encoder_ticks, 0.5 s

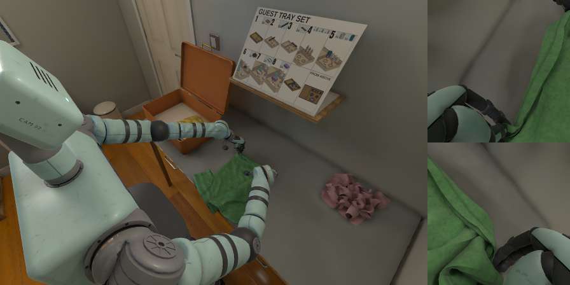R joints 39 15 -33 59 29 -59 48, 586 -131 11, 1 0 -100, 100 9 1, 31, tips 13 19 104, 18 62 105, 3 64 105. L joints 54 14 -44 38 58 -44 13, 624 98 28, 0 0 -100, -91 42 0, 0, tips 13 -46 100, 18 -50 106, 4 -35 99. Torso joints 345. Base. Camera 92 -378 836, 42 55 -72, 75 -66 -7
2495,2214,1674,2715,2377,1377,2592,31,13,19,104,18,62,105,3,64,105,2665,2207,1542,2476,2707,1545,2200,0,13,-46,100,18,-50,106,4,-35,99,345,0,0,2048

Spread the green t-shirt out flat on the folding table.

2494,2213,1674,2713,2375,1380,2591,42,13,10,105,18,66,106,3,64,105,2667,2205,1542,2472,2708,1546,2197,0,18,-70,82,16,-21,91,4,-34,99,344,0,0,2048
